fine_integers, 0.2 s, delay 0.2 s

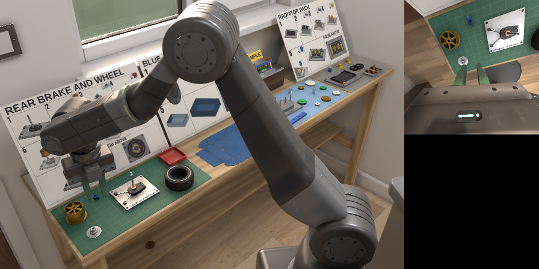R 298 507 105, 1 0 -100, 41 -91 1, 24. Camera -390 294 741, 82 -6 -57, -9 -100 -3
29833,50678,10463,30676,6498,93,2403

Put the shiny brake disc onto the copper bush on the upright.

26783,52951,4999,30925,5533,56,2403
